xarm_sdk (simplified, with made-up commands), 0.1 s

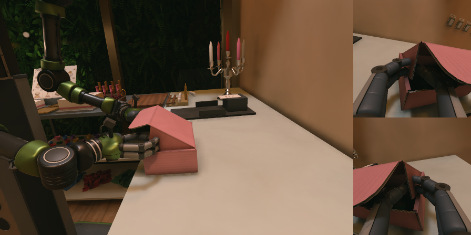R 517 -106 103, 92 38 -10, 36 -92 -13, 0, tips 0 -7 145, 12 7 145, -12 11 146. L 487 108 102, 98 -17 -11, -15 -98 14, 7, tips 0 12 144, 12 -11 145, -12 -14 146. Base. Camera 671 -584 331, -16 94 -31, 99 14 -8
right.set_servo_cartesian([517.2, -105.7, 102.8, -125.8, -80.4, -32.3])
right.set_gripper_position(0)
right.move_thumb(0.0, -6.7, 144.6)
right.move_index(11.5, 7.2, 145.3)
right.move_middle(-11.5, 11.4, 146.0)
left.set_servo_cartesian([486.8, 108.3, 101.5, 128.8, -79.8, 41.8])
left.set_gripper_position(46)
left.move_thumb(0.0, 11.7, 144.0)
left.move_index(11.5, -10.5, 145.3)
left.move_middle(-11.5, -14.0, 146.2)
base.move(0.0, 0.0, 0.0)

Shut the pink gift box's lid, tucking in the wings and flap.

right.set_servo_cartesian([517.6, -104.5, 103.2, -125.9, -80.4, -32.2])
right.move_thumb(0.0, 4.4, 139.1)
right.move_index(11.5, -2.5, 142.2)
right.move_middle(-11.5, 5.1, 143.5)
left.set_servo_cartesian([458.5, 114.0, 105.0, 128.1, -79.9, 42.4])
left.set_gripper_position(148)
left.move_thumb(0.0, 19.7, 145.0)
left.move_index(11.5, -20.5, 146.3)
left.move_middle(-11.5, -20.3, 146.3)
